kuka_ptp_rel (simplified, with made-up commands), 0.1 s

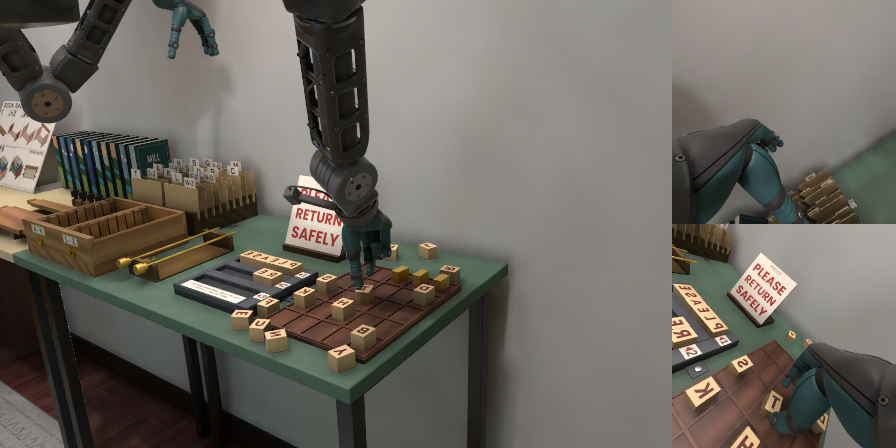R joints 19 85 -85 101 -66 -13 139, 295 -458 857, 0 0 -100, 95 30 0, 24, tips 15 20 124, 15 74 125, 6 43 74, -10 40 66. L joints 25 13 -28 132 6 -114 33, 458 116 1211, 0 0 -100, -100 0 0, 96, tips 15 12 123, 21 -106 124, 4 -106 125, -13 -107 122. Torso joints 549. Camera -414 -1000 1235, 73 61 -31, 63 -78 -6

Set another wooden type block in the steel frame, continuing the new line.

R: PTP_REL {A1 -0.31, A2 -0.79, A3 0.06, A4 -0.92, A5 -1.02, A6 -0.16, A7 0.90}
R: GRIP(24.0)
